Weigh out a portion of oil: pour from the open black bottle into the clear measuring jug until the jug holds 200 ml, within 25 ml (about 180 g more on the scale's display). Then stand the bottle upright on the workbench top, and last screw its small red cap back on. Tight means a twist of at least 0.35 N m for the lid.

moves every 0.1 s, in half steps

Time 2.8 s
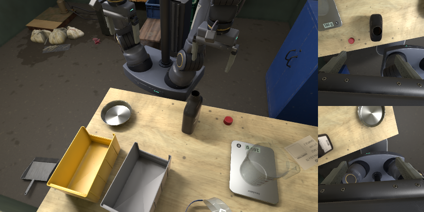C552 R464598410500600500416500554110e436568478 L541604375500600500416500554111e552568449

R500500502 L500498502
L500504510497498503500
L502514520489498507500
R499498504 L504524534482496510500
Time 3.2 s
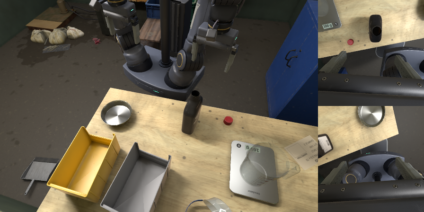C552 R464598410500600500416500554110e436568478 L541607377497600495415500553111e551568453

L504536544474494514500
L504548546471494515500
L506558544469494517500
L505570540469492517500
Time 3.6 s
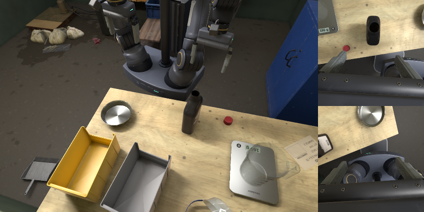C552 R464598410500600500416500554110e436568478 L542616385487596476413501549111e548575476

L504580536471492517500
L503588530474494514500e492558584
L501594522478494511500e493554569
L499594513482494510500e499546549
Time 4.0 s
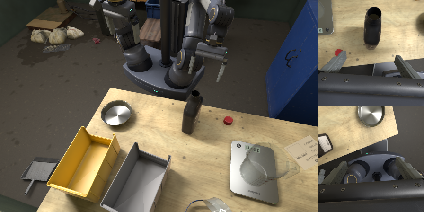C552 R464598411500600500416500554110e436567478 L542636391479587456410501544111e547588495

L499594506484496510500e506534534
L498578502489498507500
L498558500493498504500
L500534500
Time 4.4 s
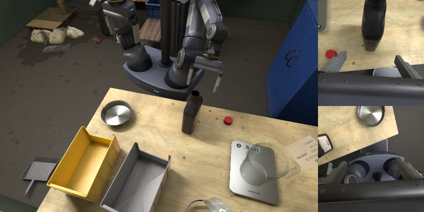C552 R464598410500600500416500554110e436567478 L542654392475581447409500542111e549593500

L500512502
hold
hold
L498502498
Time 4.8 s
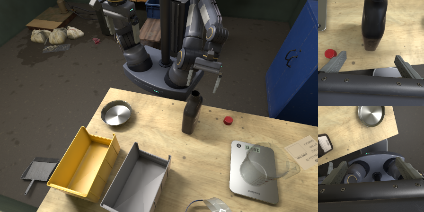C552 R464598411500600500416500554110e436567478 L542654392475581447409500542111e549593500

L493510485
L485520471500500500493
L477532452
L472536439
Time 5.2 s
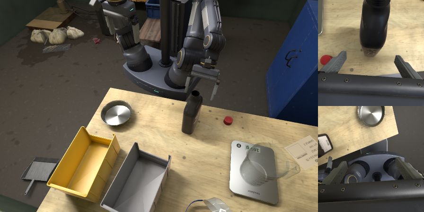C552 R464598411500600500416500554110e436567478 L538660384475581447409500542111e553585490

L472534439
L474526446498500500493
L479514462
L486506472498500500493
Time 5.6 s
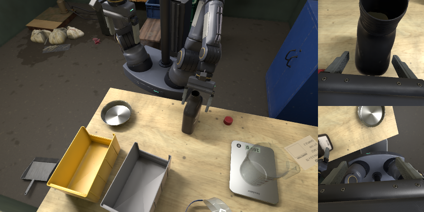C552 R464598410500600500416500554110e436567478 L533665373475581447409500542092e558574470

L493502487
L497500497500500500494
hold
L500498502498500500493
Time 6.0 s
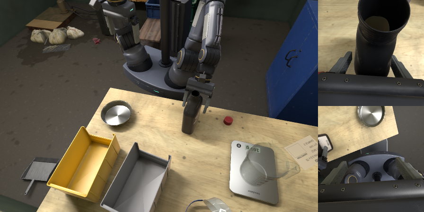C552 R464598410500600500416500554110e436567478 L533665372475581447409500542079e558573467

hold
L500498502500500500493
hold
L498500502500500500493
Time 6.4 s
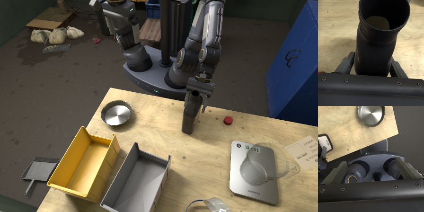C552 R464598410500600500416500554110e436567478 L533665372475581447409500542065e558573467

L498500502
L500498502500500500493
hold
L500498500500500500493
